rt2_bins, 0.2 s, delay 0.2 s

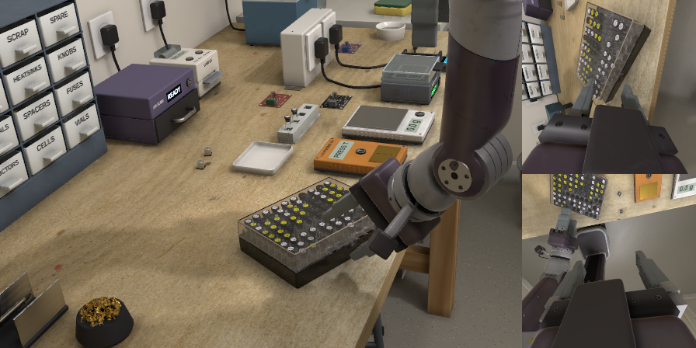R 325 -256 302, 0 0 -100, 0 -100 0, 94. L 399 -125 66, 69 -26 -68, -66 16 -74, 50. Camera 166 583 554, 39 -79 -47, -91 -40 -8

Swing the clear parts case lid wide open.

0 128 128 128 128 128 128 0 129 128 127 127 127 126 118
